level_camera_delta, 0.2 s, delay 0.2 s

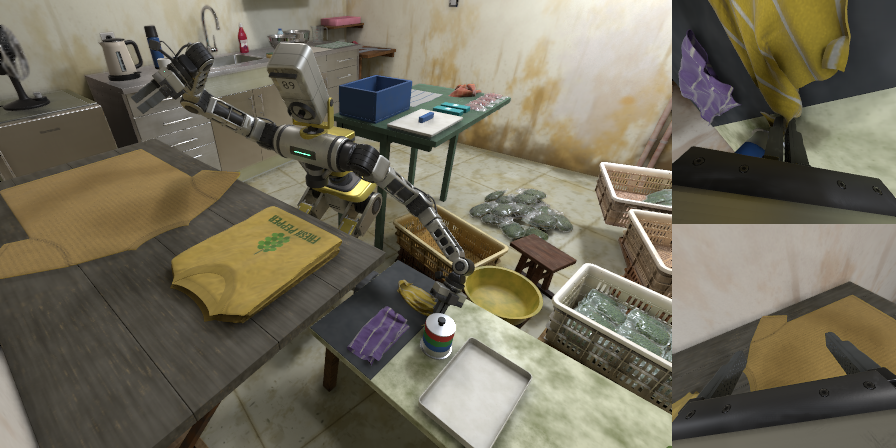R -544 253 977, -75 46 -47, -54 -1 84, 110. L 338 981 836, -43 83 -37, 89 45 -4, 4. Base. Camera 1003, -1 56 83, 100 2 0

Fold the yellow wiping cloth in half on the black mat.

R500500500 L521497508501496493496 B500500500
